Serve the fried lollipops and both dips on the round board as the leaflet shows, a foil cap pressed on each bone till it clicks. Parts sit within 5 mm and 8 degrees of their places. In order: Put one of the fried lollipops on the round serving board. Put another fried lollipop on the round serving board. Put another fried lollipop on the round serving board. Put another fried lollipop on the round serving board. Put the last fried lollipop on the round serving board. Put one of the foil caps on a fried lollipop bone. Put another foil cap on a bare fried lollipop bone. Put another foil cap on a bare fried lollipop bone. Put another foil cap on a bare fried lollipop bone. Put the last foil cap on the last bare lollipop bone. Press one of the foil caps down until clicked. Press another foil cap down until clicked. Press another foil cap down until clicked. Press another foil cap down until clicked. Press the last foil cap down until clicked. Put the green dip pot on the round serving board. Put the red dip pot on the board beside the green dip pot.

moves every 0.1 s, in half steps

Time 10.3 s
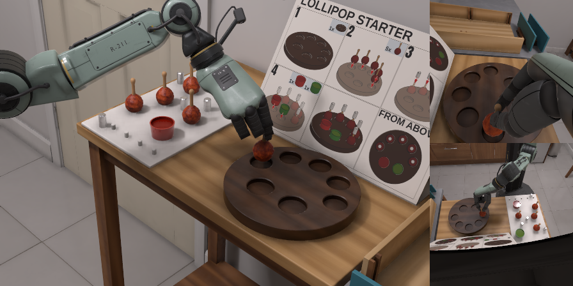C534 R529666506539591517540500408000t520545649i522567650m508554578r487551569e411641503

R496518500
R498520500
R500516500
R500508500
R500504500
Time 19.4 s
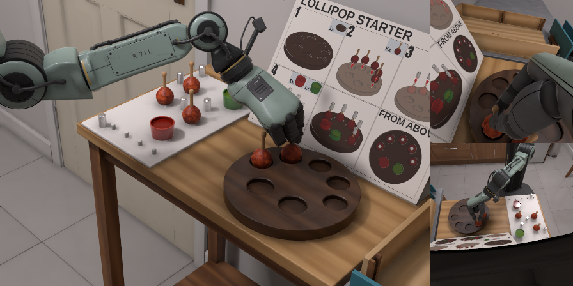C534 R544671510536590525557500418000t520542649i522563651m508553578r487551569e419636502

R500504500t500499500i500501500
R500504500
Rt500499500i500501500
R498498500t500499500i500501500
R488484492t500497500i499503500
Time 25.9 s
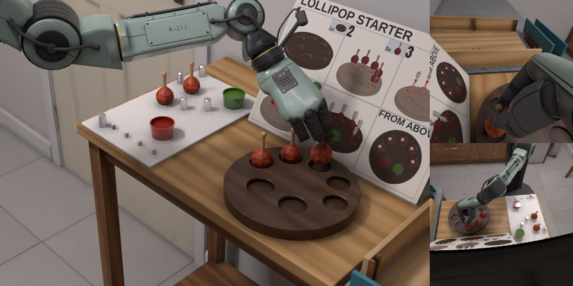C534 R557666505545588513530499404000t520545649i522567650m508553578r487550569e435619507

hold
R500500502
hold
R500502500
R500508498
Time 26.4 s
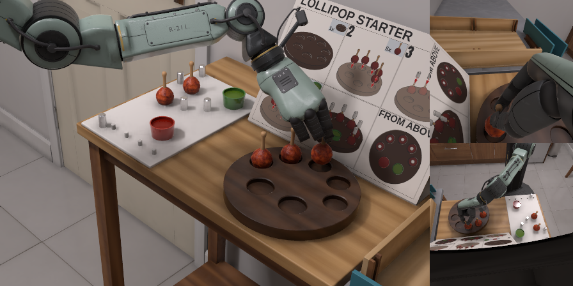C534 R558666505545588513530499405000t520545649i522567650m508553578r487550569e435618507

R500514498
R500518498
R498518500
R498512500
R500508500
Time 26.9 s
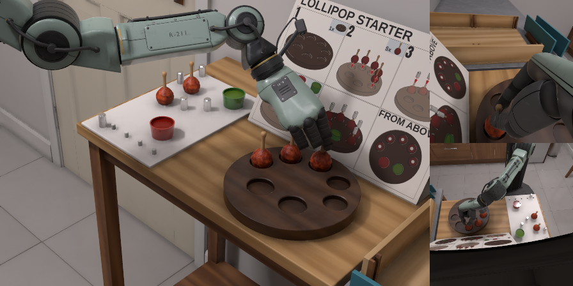C534 R558670505545588514530499405000t520545649i522567650m508553578r487550569e435618507

hold
hold
hold
Rt500504499i501496499
R498502500t500501500i500499500
R498504500t500499500i500501500
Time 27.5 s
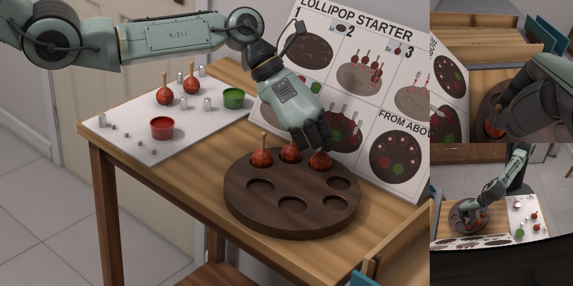C534 R558671505545588514530499405000t519544649i522567650m508553578r487550569e435618506

R500504500
Rt500499500i500501500
R500496500t500499500i500501500
R486484496t500496500i499505500
R474468492t500492500i499508500m500500502r500499504
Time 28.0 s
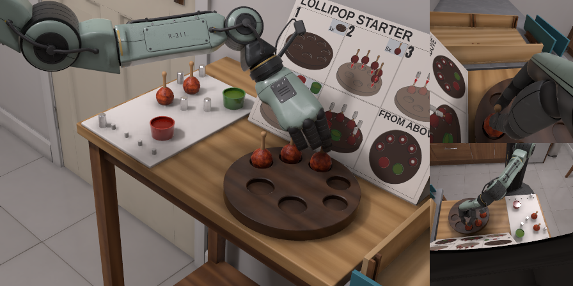C534 R556670504545588513530499405000t519542649i522569650m508553578r487550569e434620506

R472444492502496500500t500490500i498511500m500501505r500499506
R472424498502492502500t500489500i498511500m500501506r500498508
R456440518500488502500t500493500m500501505r500499506
R438466540500486500500m500498505r500499504
R426486554500486500500i500501500m499498505r500500502
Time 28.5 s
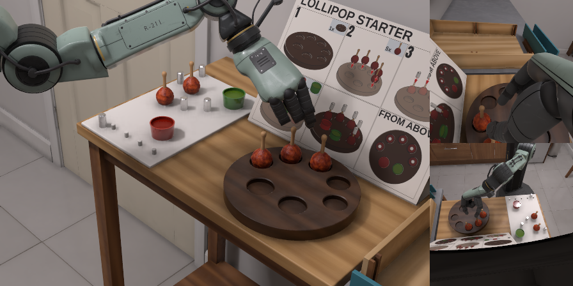C534 R545655508544588518537500407020t519530649i520583650m508554585r487548578e424631505

R422496560500486500500
R420504558500486502500r500500501
R420504558500486502500m500500501
R422504558500486500500
R422504558500486500500
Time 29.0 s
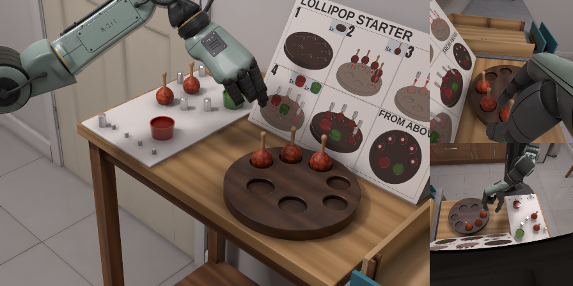C534 R523655524542588523549500413019t519529649i520583650m508552589r487548580e407643508

R420504558500488502500
R420502560500488502500
R420502560500486502500
R420504558500486502500
R422504558500486502500
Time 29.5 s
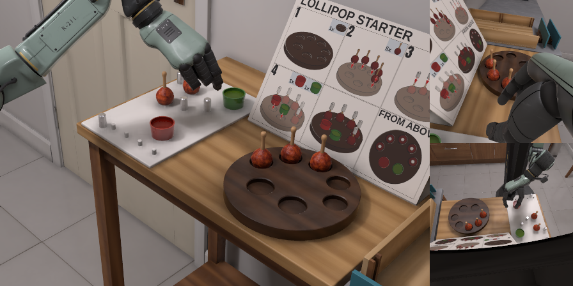C534 R500656541538588527559499420020t519529649i520583650m508552589r487548580e392650510

R422504558500486502500
R422502558502486500500
R422504558502486500500
R424516554500486502500
R432530550500488502500
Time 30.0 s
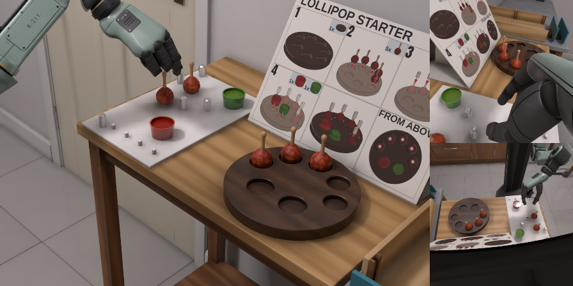C534 R479657556534588532569499428020t519529649i520583650m508552589r487548580e380654510

R450536538500490502500
R468532524500492502500
R486520512
R496506502502498500500
R500500500
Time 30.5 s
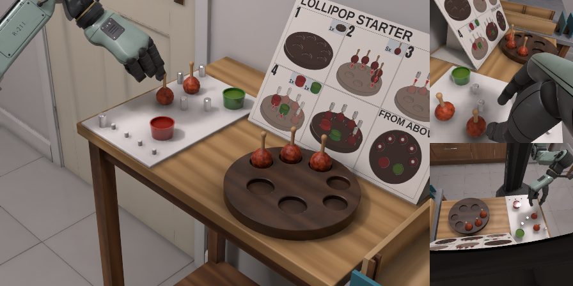C534 R471664562532588534573500432020t519529649i520583650m508552589r487548580e374656508

hold
R502502502t500502500i500497500
R508510508t500506500i500493500
R514518516
R518522522t500505500i501493500
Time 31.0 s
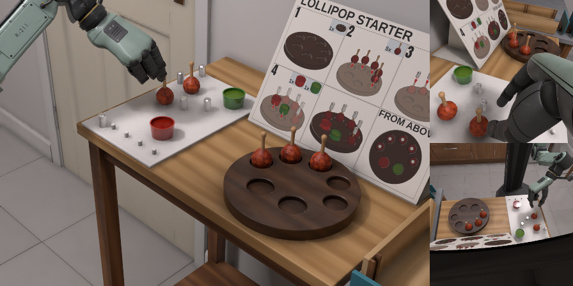C534 R473666564532588534573500432012t519534649i520578651m508552589r487548580e375656508

R518524522t500504500i501493500
R516522518t500504500i501493500
R514516514t500505500i501493500
R510510512t500505500i501493500
R506510508t500505500i501493500
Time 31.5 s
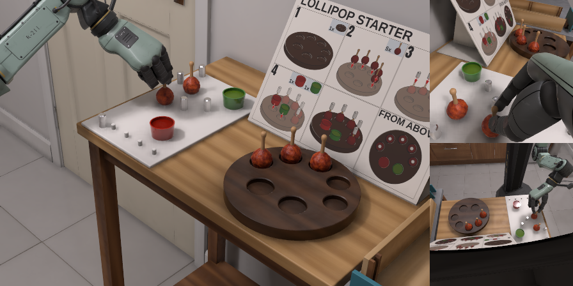C534 R477671569532588534573500432001t520540649i522568651m508552589r487548580e377655511

R504508506t500505500i501494500
R504504504t500505500i500496499
R502502502t500503499i500495499
R502502502t501506498i501492498m500500497r500500497
Rm500500496r500500496
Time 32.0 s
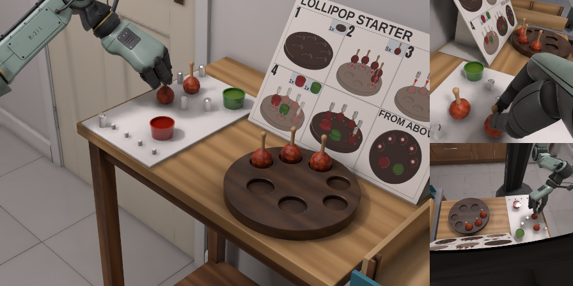C534 R478672570532588534573500432000t520543649i522564651m508552589r487548579e378654512

Rt501509497i502491497
Ri501492498m500500496r500500496
Rt500508498m500500496
R500498500r500500497
R504482496m500500496r500501497
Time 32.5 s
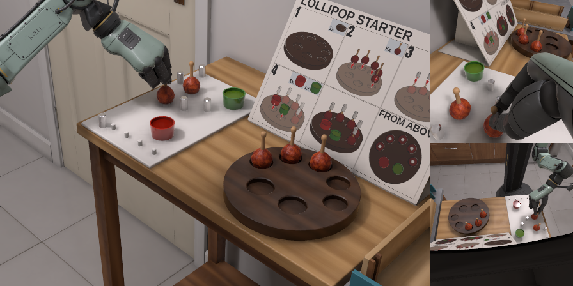C534 R478672570532588534573500432000t519542649i522562650m508552582r487548573e378654512

R510462492
R524442480500502500500
R538430466500506500500t501509497i501494498m500501498r500501498
R548428456500506500500
R554436450500506500500
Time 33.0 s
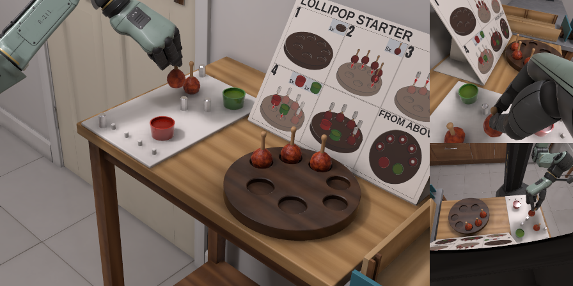C534 R486657563533588534571500430000t519542649i523561650m508553578r487550570e386651515

R562450444500508500500
R568466440498508500500
R572482436498506500500
R572492434500506500500
R572494434500508498500
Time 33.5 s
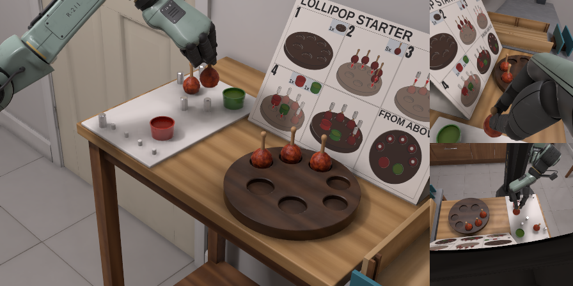C534 R505648546534589531567501426000t519541649i523561650m508553578r487550570e399646513

R572496434500508498500t502510498i501496499r500501500
R572496434500506498500
R574496434500506498500
R574496434500506500500
R572496434500506500500
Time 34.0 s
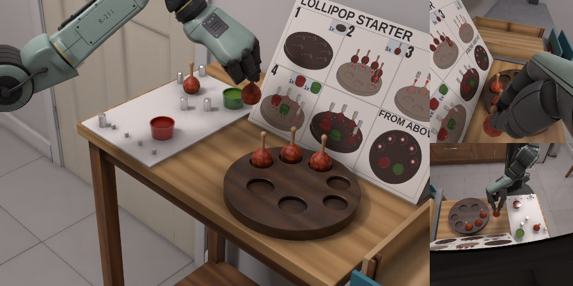C534 R526648527536589530562501422000t520543649i523563651m508553578r487551569e412640508

R572496434500508498500i501493498
R572496434498508498500
R572496434498506498500
R574496434500506498500
R574498434500508498500
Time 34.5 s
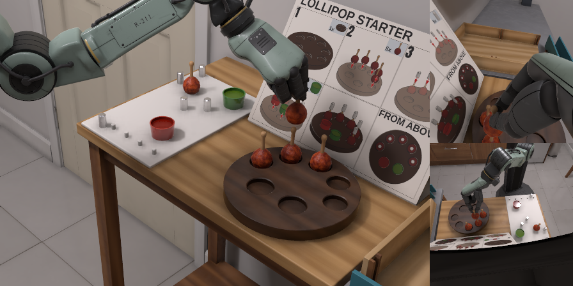C534 R546647508537589527558501418000t519543649i523563651m508553578r487551570e426630501

R572500434500508498500
R568514438500508498500
R562532444500508498500
R544558460498508498500
R524576478498508498500
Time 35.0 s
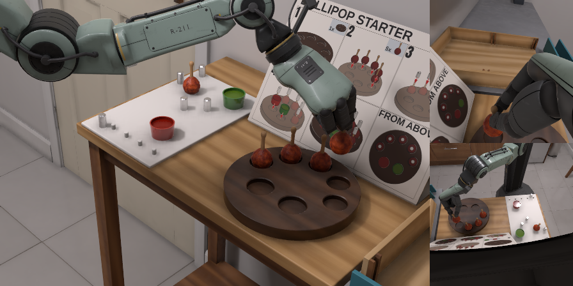C534 R564654491539589524552501414000t520543649i523563651m508553578r487551570e437617495

R510572492
R502554500500504498500
R498528504
hold
R498500502
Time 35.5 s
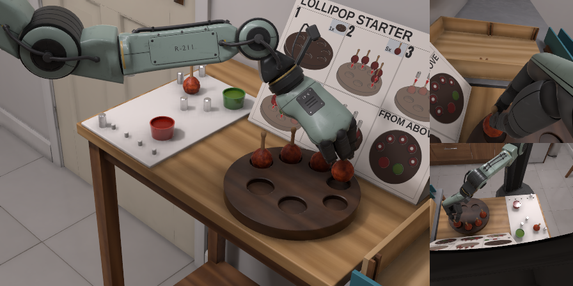C534 R565666490540589523549501413000t520543649i523563651m508553578r487551570e438617495

hold
hold
hold
R496508500
R494514498500500498500
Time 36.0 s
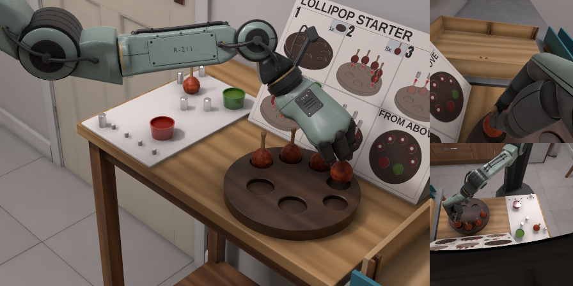C534 R564667490541588523549500413000t520543649i523563651m508553578r487551570e437617495

R496516498
R498516498
R500514500
R500510500
hold
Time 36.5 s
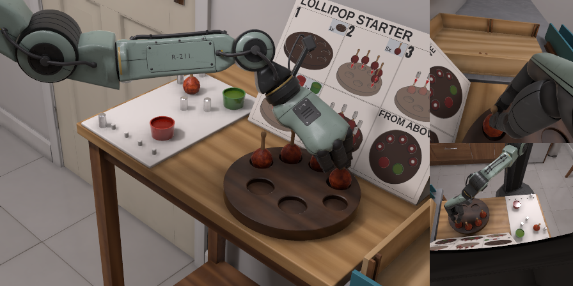C534 R564670490541588523549500413000t520543649i523563651m508553578r487551570e437618495

hold
hold
hold
R500502500t501504499i500497499
Rt499500500i500501500
R500504502t500499500
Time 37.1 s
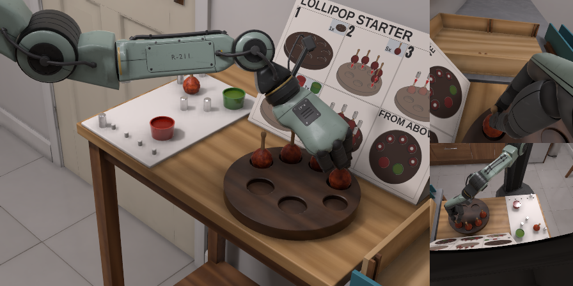C534 R564670490541588523549500413000t520542649i523563651m508553578r487551570e437618495

hold
Rt500500499i499503501
R498500498t500500499
R486486492t500496499i499509500m500500501
R472470490t500492500i498518500m500499505r500498505
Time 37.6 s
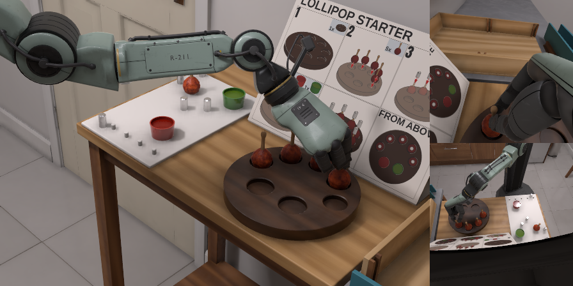C534 R563670489541588523549500413000t519540649i522565651m508553578r487551570e435620495

R462454502500496500500t500491500i498514499m500499508r500498507
R458444520500494500500t500491500i498512499m500498505r500498508
R452456542500492500500t500492500i499506499m500499504
R444480564500490502500t500495500m500500503r500500503
R438498576500488502500t500499500
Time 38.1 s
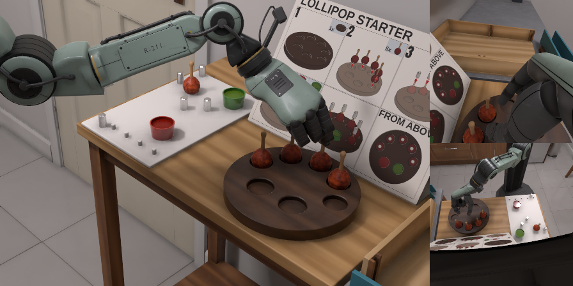C534 R550659497540588525554500416021t519527649i520583650m508551586r487549578e425632497

R436504580500488500500m500501503r500500501
R434506580500488500500t501502500
R436504580500488502500t500501500
R436506580500490502500t500501500
R436506580500490500500
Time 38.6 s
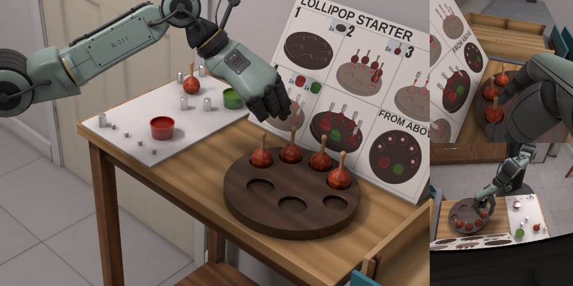C534 R532660519537588529562500421020t519529649i520584650m508552589r487549579e411641504

R436506580500488500500
R434506580502488502500
R434508580502488502500
R436508578500488502500
R436506580500488500500
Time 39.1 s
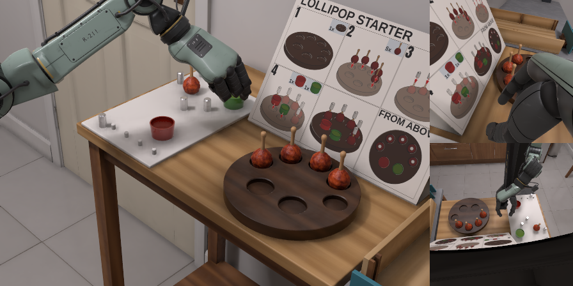C534 R514662541534588532570500428020t519529649i520584650m508552589r487549579e399647509

R436506580500490500500
R436506578500490502500
R436506578500488502500
R436506578502488502500
R438506576502488500500
